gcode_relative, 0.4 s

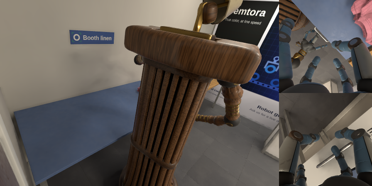R 521 106 678, 12 67 -74, 13 72 68, 42, tips 0 -37 179, 50 0 179, 13 24 172, -129 0 171. L 540 201 1034, 0 0 -100, 11 99 0, 55, tips 0 37 179, 116 0 177, 0 -37 179, -50 0 179. Base. Camera -841 -254 1703, 75 47 -47, 59 -79 14

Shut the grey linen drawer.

T1 G91 G1 X-0.9 Y-5.2 Z-0.7 A0.0 B0.0 C0.0 S68.9
T1 M100 (thumb) 0.0 -8.0 0.0
T1 M100 (index) 87.9 0.0 -15.0
T1 M100 (middle) -12.6 18.7 4.1
T1 M100 (ring) -12.7 0.0 -9.9
T2 G91 G1 X-1.2 Y0.4 Z0.3 A0.0 B0.0 C0.0 S67.1
T2 M100 (thumb) 0.0 7.9 0.0
T2 M100 (index) 23.1 0.0 -14.1
T2 M100 (middle) 0.0 -8.9 0.1
T2 M100 (ring) -87.3 0.0 -14.9
